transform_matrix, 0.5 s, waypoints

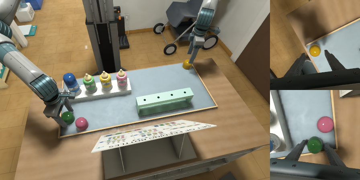R 675 -178 36, -1 0 -100, 97 -23 -1, 76. L 370 555 94, 0 0 -100, 97 -22 0, 76. Base. Camera 1077 115 764, -59 8 -80, 12 99 1
right matrix: 0.229 0.973 -0.006 0.675 0.973 -0.229 -0.003 -0.178 -0.004 -0.005 -1.000 0.036; gripper: 0.076
left matrix: 0.223 0.975 -0.001 0.370 0.975 -0.223 0.000 0.555 0.000 -0.001 -1.000 0.094; gripper: 0.076
base: 0.000 0.000 0.000

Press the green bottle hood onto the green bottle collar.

right matrix: 0.228 0.974 -0.002 0.675 0.974 -0.228 -0.003 -0.178 -0.003 -0.001 -1.000 0.024; gripper: 0.036
left matrix: 0.223 0.975 0.002 0.370 0.975 -0.223 0.001 0.555 0.001 0.002 -1.000 0.095
base: 0.000 0.001 0.000
